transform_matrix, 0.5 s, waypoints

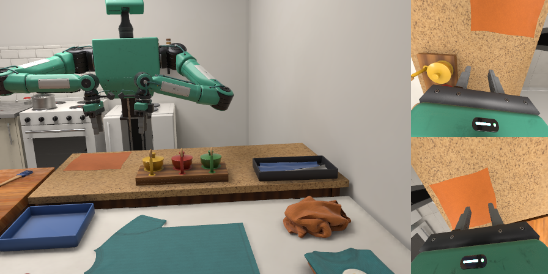R 439 -124 161, 3 9 -100, 98 -19 1, 42. L 476 69 162, -1 -8 -100, -98 19 0, 42. Base. Camera 1998 167 503, -96 11 -25, 12 99 -3
right matrix: 0.192 0.981 0.026 0.439 0.977 -0.194 0.088 -0.124 0.091 0.008 -0.996 0.161; gripper: 0.042
left matrix: -0.192 -0.981 -0.014 0.476 -0.978 0.192 -0.084 0.069 0.085 -0.003 -0.996 0.162; gripper: 0.042
base: 0.000 0.000 0.000

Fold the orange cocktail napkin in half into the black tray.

right matrix: 0.193 0.981 0.023 0.442 0.977 -0.194 0.083 -0.120 0.086 0.006 -0.996 0.160
left matrix: -0.191 -0.981 -0.016 0.479 -0.978 0.192 -0.088 0.072 0.089 -0.001 -0.996 0.161
base: -0.023 -0.014 -0.060
